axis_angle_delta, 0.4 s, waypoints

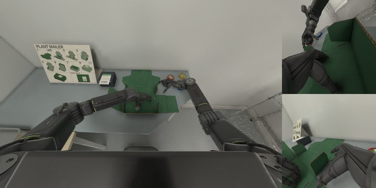R 577 -158 57, -26 79 -56, 94 33 3, 61, tips 13 -11 103, 12 89 103, 5 37 62, -8 34 55, -18 33 50. L 460 -27 13, 2 -2 -100, -50 87 -3, 81, tips 13 9 103, 17 -89 104, 3 -90 105, -10 -90 102, -23 -88 86. Base. Head 0 56. Camera 120 1 637, 56 0 -83, 0 -100 0

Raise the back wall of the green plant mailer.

right position: 0.1 2.8 -2.4; rotation: 0.27 0.89 -0.36 7.3; gripper: 6.1; thumb: 0.0 0.1 0.0; index: 0.0 0.0 0.0; middle: 0.0 0.0 0.0; ring: 0.0 0.0 0.0; little: 0.0 0.0 0.0
left position: 0.0 0.1 -1.1; rotation: 0.73 0.68 0.02 1.6; thumb: -0.2 -0.4 0.1; index: -0.1 0.0 0.0; middle: -0.1 -0.2 0.1; ring: 0.0 0.0 0.0; little: 0.0 0.0 0.0
base: 0.0 0.0 0.0
